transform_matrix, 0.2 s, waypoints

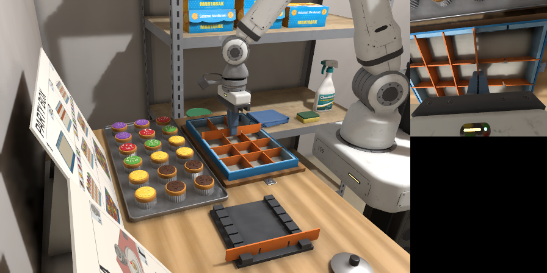R 443 -88 819, -1 7 -100, 11 -99 -7, 1. Base. Camera 760 723 1250, -25 -85 -46, -96 27 2
matrix: 0.994 0.106 -0.007 0.443 0.107 -0.992 0.068 -0.088 0.000 -0.069 -0.998 0.819; gripper: 0.001
base: 0.000 0.000 0.000

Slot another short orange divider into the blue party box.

matrix: 0.994 0.107 0.003 0.442 0.107 -0.994 0.014 -0.084 0.005 -0.013 -1.000 0.815; gripper: 0.000
